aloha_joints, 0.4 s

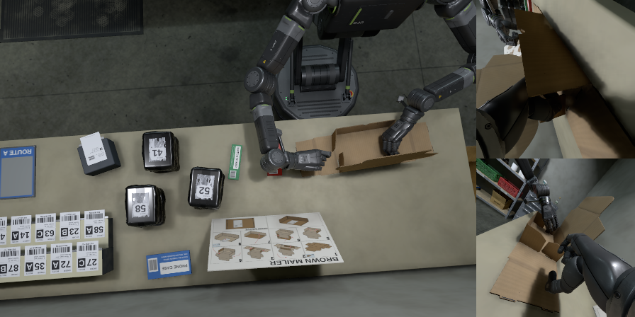R joints 58 36 -35 59 114 -89 -79, 544 -207 63, 0 48 -88, 0 88 48, 27, tips 17 18 106, 16 76 108, 6 43 74, -10 40 66, -22 39 60. L joints 59 44 -73 115 22 -49 -14, 536 101 26, 76 20 -62, -22 97 4, 0, tips 16 -42 123, 21 -54 126, 6 -52 124, -12 -50 120, -27 -51 108. Torso joints 266. Base. Camera 722 -518 1339, -15 1 -99, 7 100 0
[1.030, 0.763, -1.276, 2.000, 0.379, -0.850, -0.245, 0.00, 0.016, -0.042, 0.123, 0.021, -0.054, 0.126, 0.006, -0.052, 0.124, -0.012, -0.050, 0.120, -0.027, -0.051, 0.108, 1.012, 0.628, -0.617, 1.030, 1.998, -1.547, -1.386, 0.28, 0.017, 0.018, 0.106, 0.016, 0.076, 0.108, 0.006, 0.043, 0.074, -0.010, 0.040, 0.066, -0.022, 0.039, 0.060, 0.266, 0.000, 0.000, 0.000]

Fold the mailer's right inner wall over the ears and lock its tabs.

[1.024, 0.757, -1.284, 1.985, 0.381, -0.847, -0.245, 0.00, 0.021, -0.080, 0.100, 0.019, -0.027, 0.112, 0.005, -0.042, 0.119, -0.011, -0.048, 0.119, -0.027, -0.051, 0.108, 1.040, 0.640, -0.582, 0.953, 2.031, -1.617, -1.418, 0.28, 0.016, 0.018, 0.105, 0.016, 0.076, 0.108, 0.006, 0.043, 0.074, -0.010, 0.040, 0.066, -0.021, 0.039, 0.060, 0.266, 0.000, 0.000, 0.000]
